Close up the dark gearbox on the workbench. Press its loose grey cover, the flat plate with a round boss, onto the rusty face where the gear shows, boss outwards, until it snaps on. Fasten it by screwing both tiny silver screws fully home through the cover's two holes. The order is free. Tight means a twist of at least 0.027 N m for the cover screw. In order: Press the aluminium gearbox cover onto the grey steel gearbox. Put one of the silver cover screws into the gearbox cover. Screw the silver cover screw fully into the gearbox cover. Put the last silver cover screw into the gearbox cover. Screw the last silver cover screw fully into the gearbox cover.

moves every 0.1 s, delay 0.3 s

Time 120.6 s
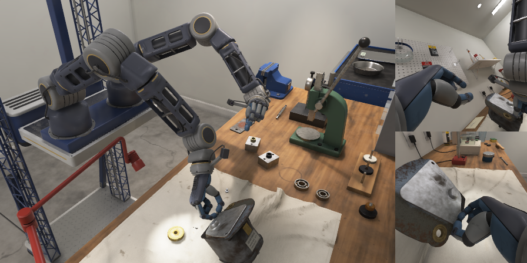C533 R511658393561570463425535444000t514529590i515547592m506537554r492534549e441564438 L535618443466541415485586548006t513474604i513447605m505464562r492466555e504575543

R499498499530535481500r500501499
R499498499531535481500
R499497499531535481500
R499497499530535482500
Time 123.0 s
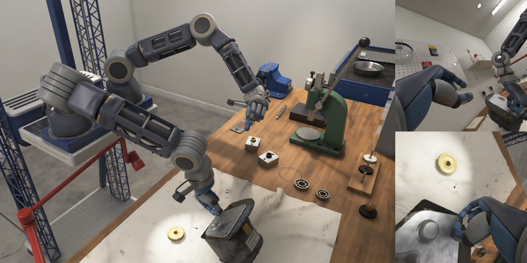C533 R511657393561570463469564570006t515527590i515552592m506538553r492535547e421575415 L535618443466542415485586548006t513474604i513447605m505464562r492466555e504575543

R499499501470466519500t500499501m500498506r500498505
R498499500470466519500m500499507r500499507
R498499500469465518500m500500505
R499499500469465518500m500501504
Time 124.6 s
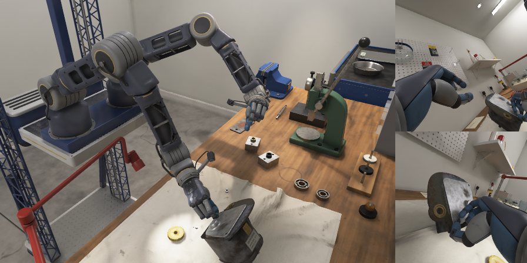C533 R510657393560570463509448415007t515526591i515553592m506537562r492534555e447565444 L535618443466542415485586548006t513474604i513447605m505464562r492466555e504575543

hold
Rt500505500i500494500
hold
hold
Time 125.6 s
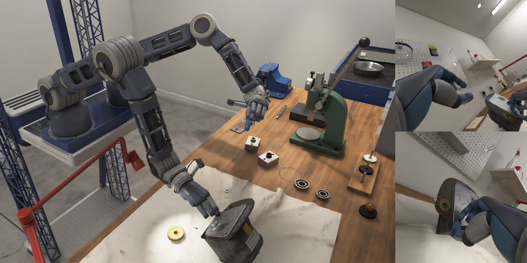C533 R511657393561570463524439424002t514527590i515547592m506537562r492534555e447566443 L535618443466542415485586548006t513474604i513447605m505464562r492466555e504575543

R499499500516519490500t500503499r500500498
R499499501526530484500m500500497r500500498
R499499501530535481500t500504499r500500498
R499499501530536481500i500496498m500500497r500500498e495496496
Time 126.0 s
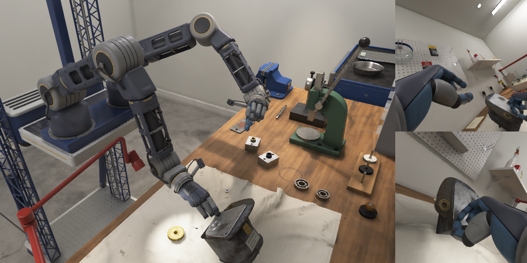C533 R510658393561570463516443419001t515528590i516547591m506537558r492534552e447566443 L535618443466542415485586548006t513474604i513447605m505464562r492466555e504575543

R499499501530535482500t501505498i500495498r500500498
R499499501530535482500t502506498m500500498r500500498
R499499501530535481500t502507497i501494497m500501498r500501498
R499499500531535481500t502508497i502493496
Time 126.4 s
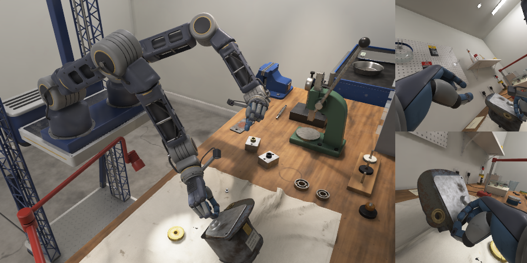C533 R510658393561570462459487410001t514528590i516547592m506537555r492534550e445564442 L535618443466541415485586548006t513474604i513447605m505464562r492466555e504575543

R499499500531535481500
R499499500530535482500i501492496r499501499
R499499500530535482500t502508497
R499499500531535482500
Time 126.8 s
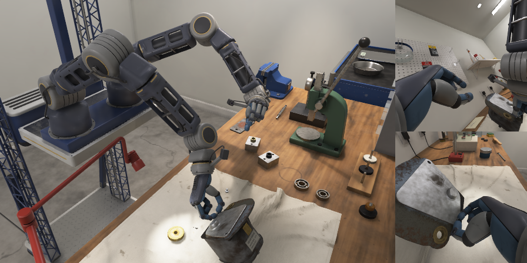C533 R511658393561570463424539448001t514529590i516547592m506538553r492535548e440564436 L535618443466541415485586548006t513474604i513447605m505464562r492466555e504575543

R499499500531535481500
R499499500530535481500
R499499499530534482500
R499499499526529485500t501504498i501494497
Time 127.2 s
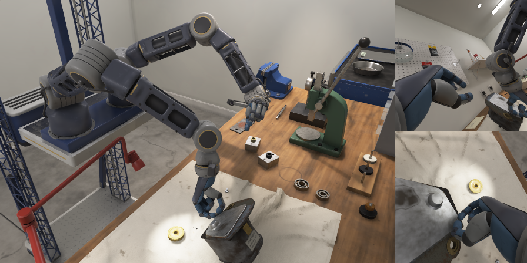C533 R511658394561570463430569516000t515530590i515547592m506538553r491536547e431569425 L535618443466542415485586548006t513474604i513447605m505464562r492466555e504575543

R498499499514516491500t500501500i500499500
R498499500t500498500i500502500
Rt500496500i500503499
Rt500495500i500503499
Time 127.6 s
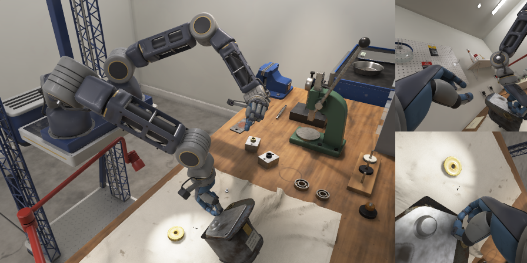C533 R511657394561570463467565568000t515530590i515547593m506538553r491536547e422574416 L535618443466542415485586548006t513474604i513447605m505464562r492466555e504575543

Rt500497500
Rt500499500
Ri500502500m500499503r500499502
R499499501496494503500m500499506r500499504
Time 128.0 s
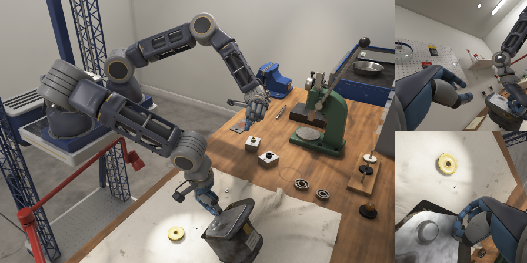C533 R511657393561570462468565569006t515526590i515551592m506538553r491536547e422574416 L534618443466542415485586548006t513474604i513447605m505464562r492466555e504575543

R498500501484481510500m500498506r500499504
R498500501473470516500m500499506r501499505
R498499501470466519500r501499504
R499498501469465519500m500500503r500499504
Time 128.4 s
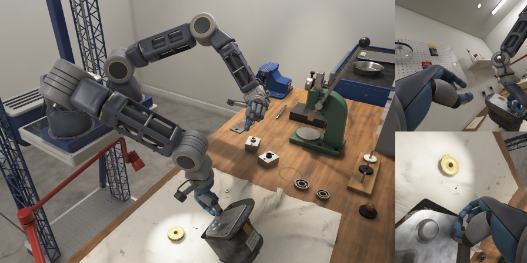C533 R511657393561570463456569557006t515526590i515553592m506537558r491535550e425573418 L535618443467542415485586548006t513474604i513447605m505464562r492466555e504575543

R499499501469465519500r500500502
R498499500470465519500
R498499500470466519500e517493523
R499499500469466518500
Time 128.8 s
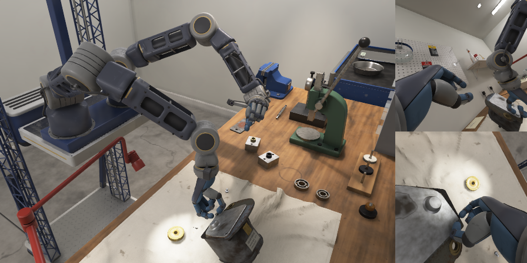C533 R510657394561570463423563491006t515526590i515553592m506536562r491533555e435566430 L534618443466542415485586548006t513474604i513447605m505464562r492466555e504575543

R499499500469465518500
R499498499470465518500
R499499499470466518500
R500499500470465518500e509505506
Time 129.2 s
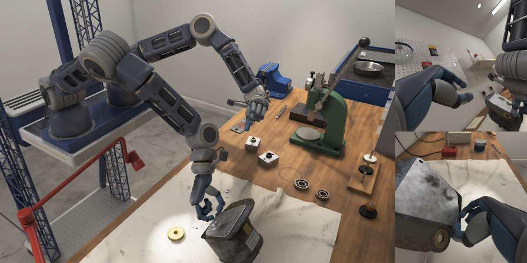C533 R510657393561570463432522430006t515526590i515553592m506536562r492534555e442563440 L535618443466541415485586548006t513474604i513447605m505464562r492466555e504575543

R500499500470465519500
R500499500469465518500
R501499500469465518500
R501499500475470515500
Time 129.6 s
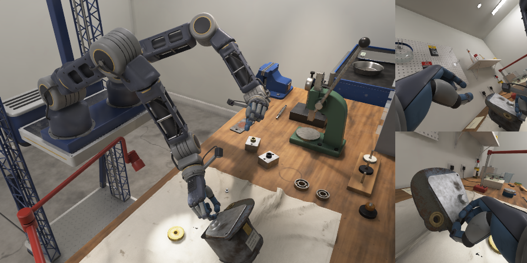C533 R510657393560571463479469407006t515526590i515553592m506536562r492534555e446564444 L535618443466541415485586548006t513474604i513447605m505464562r492466555e504575543

R500499501487484508500
R499498501496495502500
hold
hold
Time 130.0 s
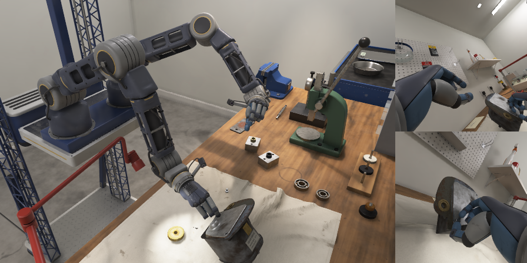C533 R510657393560570463524439424006t515526590i515553592m506536562r492534555e448566444 L535618443466542415485586548006t513474604i513447605m505464562r492466555e504575543

hold
R500500500t500503501i500496500
R501500501502504499500t500504501i500494500
R501499501513516492500t500504500
R500499501524528485500t500498500i501495500
R499500500529534481500t500499499i500499499
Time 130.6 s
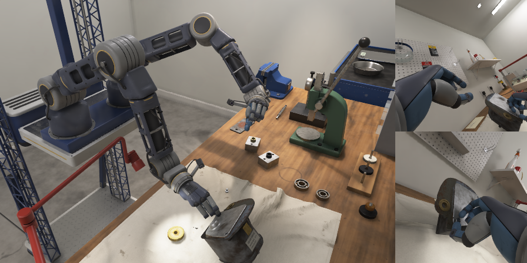C533 R511657393561570463524439424004t515527590i515552592m506536562r492534555e448567444 L535618443466542415485586548006t513474604i513447605m505464562r492466555e504575543

R499500501530536481500t501503498i501497498m500500499
R499500501531536481500t501507497i501496497m500500498r500500498e493496494
R499499501530535481500t501508497i501495497m500500497
R499499501530535481500t501505498r500500497
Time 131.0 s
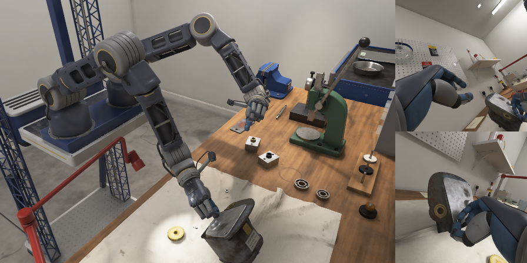C533 R511658393560570462477470407003t514526591i516547592m506536562r492534555e447564445 L535618443466542415485586548006t513474604i513447605m505464562r492466555e504575543

R499498501530535481500t501505498m500500497
R499498501530535481500i501495497m500500497r500500498
R499499501530535482500r500500498
R499499501531535481500t502505498m500500497r500500498e481512472
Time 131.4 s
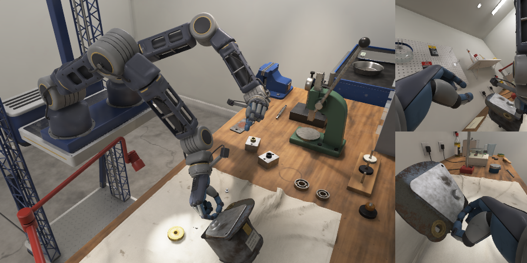C533 R511658393561570462431523432000t514529590i516547591m506536559r492534553e443564440 L535618443466541415485586548006t513474604i513447605m505464562r492466555e504575543

R498498501531535481500t502506497i501493496r500500498
R498498500530535481500m500500497r500500498
R499498500530535481500t501507497i501492496r500501498
R499498501530535481500m500501498
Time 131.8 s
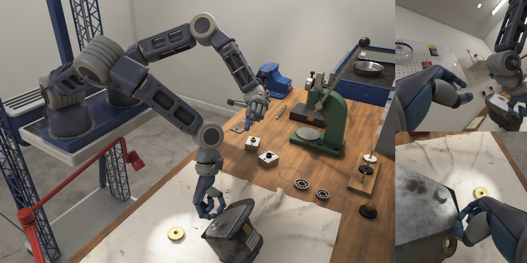C533 R511658394561570462423563494000t514529590i516547591m506536556r492534550e435568429 L535618443466542415485586548006t513474604i513447605m505464562r492466555e504575543

R499498500528532483500t501505498i501494497e472518473
R499498500518520489500t500501500i500498499m500500501r500499500
R498499501t500498500i500501500r500499501
Rt500496500i500503499
